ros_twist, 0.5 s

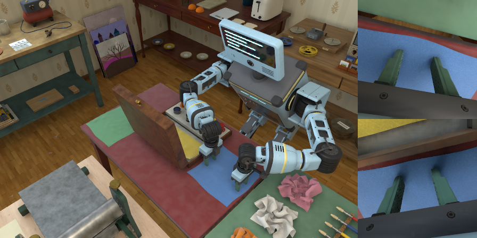R 552 50 15, 1 1 -100, -100 1 -1, 44. L 556 243 14, 1 0 -100, 100 1 1, 44. Base. Camera 1249 653 1126, -48 -56 -67, -74 68 -4

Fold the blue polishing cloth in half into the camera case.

right_twist: {linear: {x: 0.000, y: 0.000, z: -0.008}, angular: {x: -0.01, y: 0.00, z: 0.00}}
right_gripper: {position: 0.044}
left_twist: {linear: {x: 0.000, y: 0.000, z: -0.007}, angular: {x: 0.00, y: 0.00, z: 0.00}}
left_gripper: {position: 0.044}
cmd_vel: {linear: {x: 0.000, y: 0.000}, angular: {z: 0.000}}
